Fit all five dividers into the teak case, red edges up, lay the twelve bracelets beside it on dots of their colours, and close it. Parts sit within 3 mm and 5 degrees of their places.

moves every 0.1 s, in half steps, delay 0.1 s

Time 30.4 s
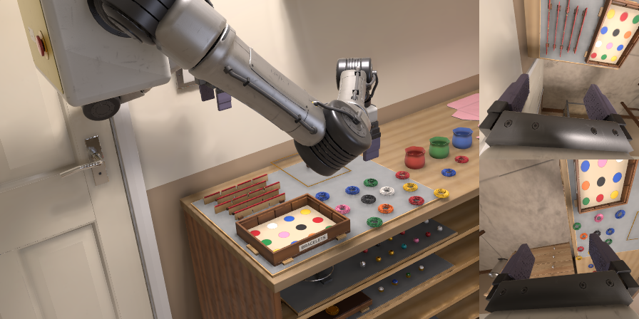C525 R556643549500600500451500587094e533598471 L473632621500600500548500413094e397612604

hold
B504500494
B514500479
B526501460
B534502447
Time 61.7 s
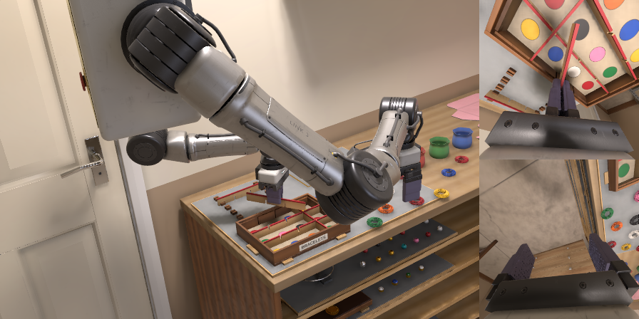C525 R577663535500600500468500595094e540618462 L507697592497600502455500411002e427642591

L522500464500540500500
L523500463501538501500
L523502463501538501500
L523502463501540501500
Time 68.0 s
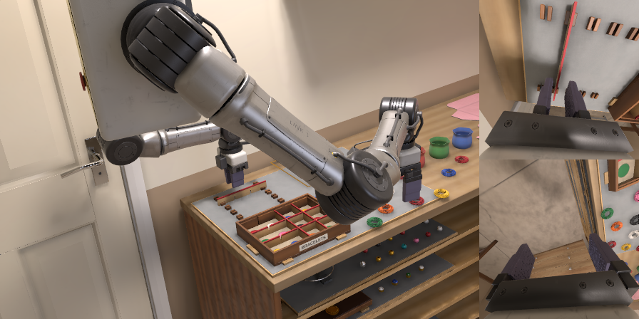C525 R576663535500600500468500595094e540618462 L478700630500600500551500414024e409639589

L528540515
L525546515
L514542509501502499476
L501526501
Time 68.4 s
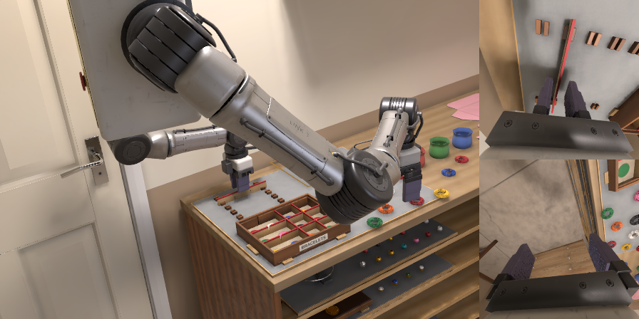C525 R577663535500600500468500595094e540618462 L482707633500600500551500414024e415640591

L500510500
L500502500
hold
hold
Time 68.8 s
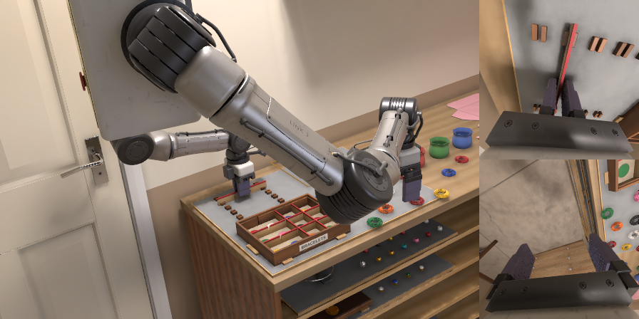C525 R576663535500600500468500595094e540618462 L482711633500600501551500414009e416640591

hold
hold
hold
L500462500
L502428496499504499500
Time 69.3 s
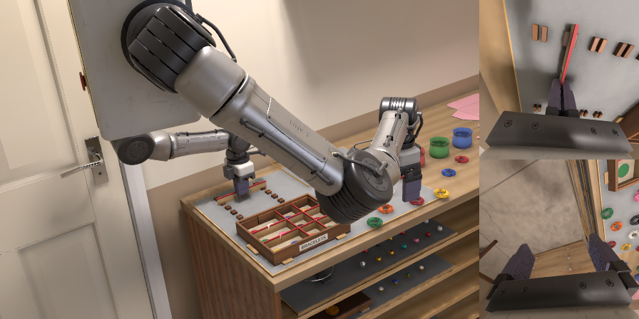C525 R576663535500600500468500595094e540618462 L482711633500600501551501414002e417640591

L508424479499516499500
L513446458499528501500
L518472443500538503500
L520490441500540503500
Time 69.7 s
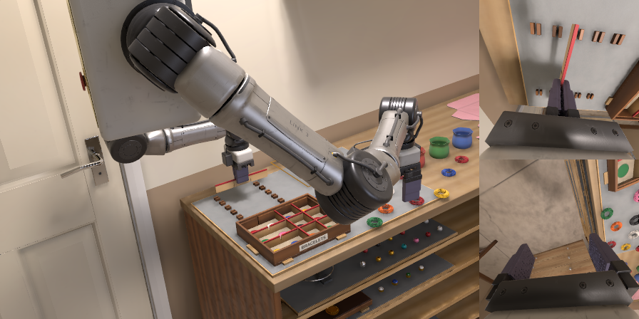C525 R576663535500600500468500595094e540618462 L484697629500600500542500409002e412639592

L518500443499540501500
L518502443499540501500
L520502441499540501500
L520502441499540501500
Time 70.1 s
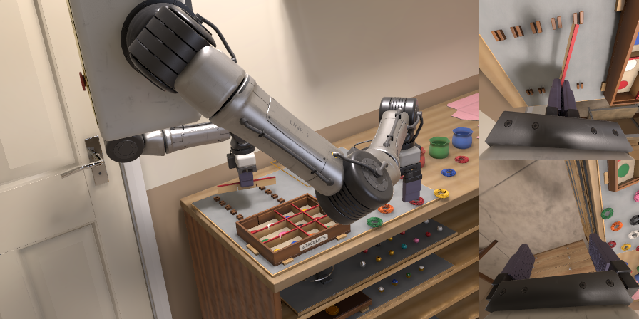C525 R576663535500600500468500595094e540618462 L488696617499600500514500401002e411639592

L520502444499540501500
L518502446500540503500e511504498
L520500444501540501500
L521500443500540500500
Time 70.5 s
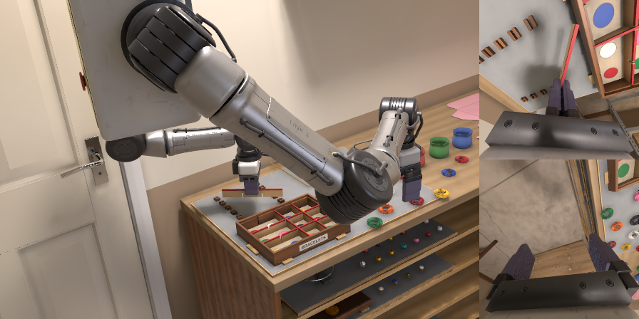C525 R576663535500600500468500595094e540618462 L492697606497600500485500401002e413639593

L520502444500540500500
L520502444499540501500
L520502441500540503500
L518502443501540501500
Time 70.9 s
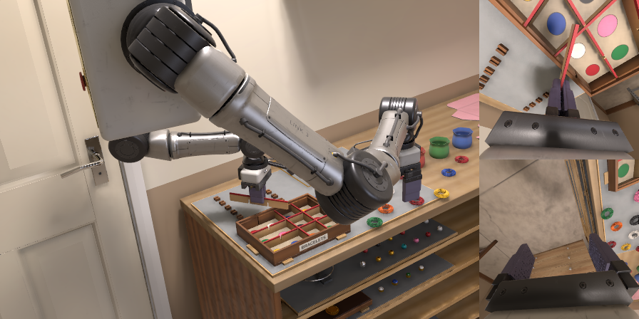C525 R576663535500600500468500595094e540618462 L496697594497600501458500409002e416640593

L520502444500538500500
L520500444500538500500
L520500444501540501500
L521502443501540501500
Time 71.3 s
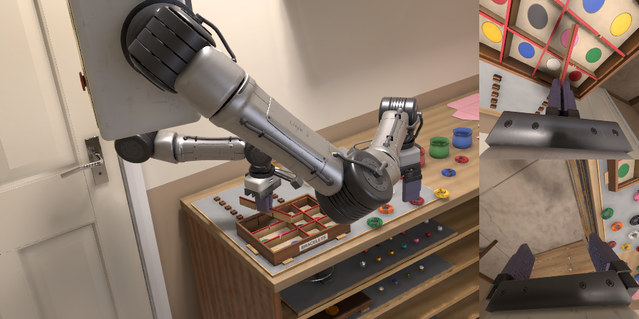C525 R576663535500600500468500595094e540618462 L500697582497600503434500425002e421641593

L520502444500538500500
L518502448500536500500
L511500468500524500500
hold
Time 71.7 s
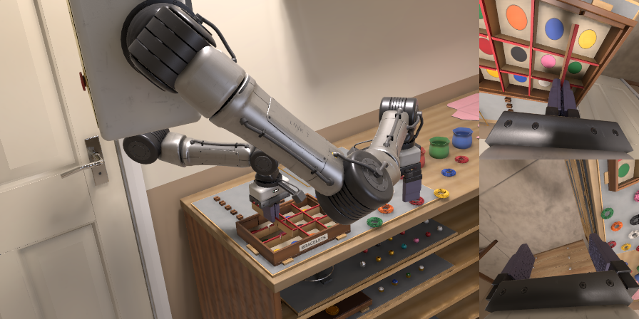C525 R576663535500600500468500595094e540618462 L504698571498600505416501446002e427642593

hold
L499500501
L500502500
L500510500
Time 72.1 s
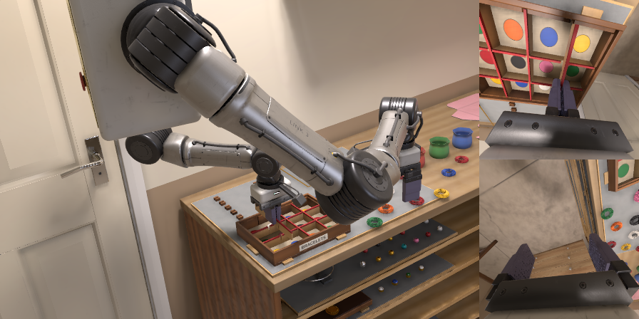C525 R576663535500600500468500595094e540618462 L504698569498600505414500449002e428642592

L500518500500498503500
L503516497499498501500
L504506496
L501502499497500497500
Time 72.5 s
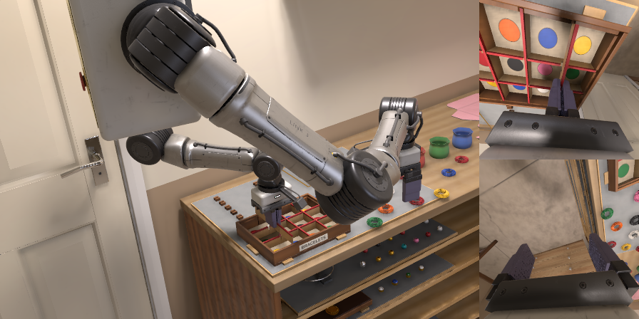C525 R576663535500600500468500595094e540618462 L504700569497600504414499448002e429642592

L500504500494500497500
L499506501494500497500
L499508501494500497500
L499512501
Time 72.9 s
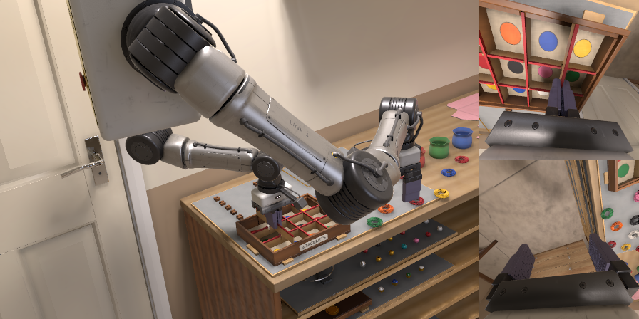C525 R576663535500600500468500595094e540618462 L505701569499600501414500448002e428642592

L499518501
L500524500
L500528500
L500526500
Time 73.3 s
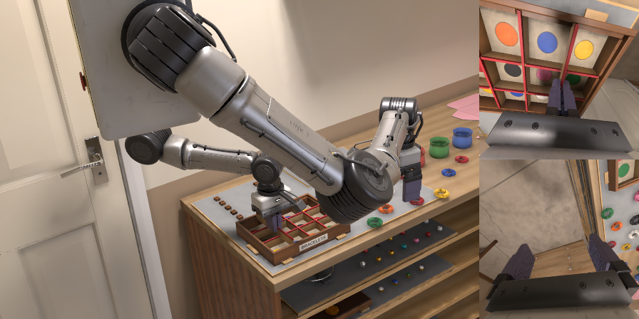C525 R577663535500600500468500595094e540618462 L504705569499600500414499448002e428642592

L500520500500500500512
hold
hold
hold
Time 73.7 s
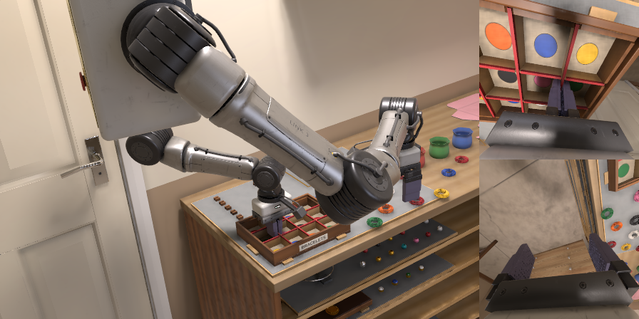C525 R576663535500600500468500595094e540618462 L504708569500600500414499449002e429642591

hold
hold
hold
hold
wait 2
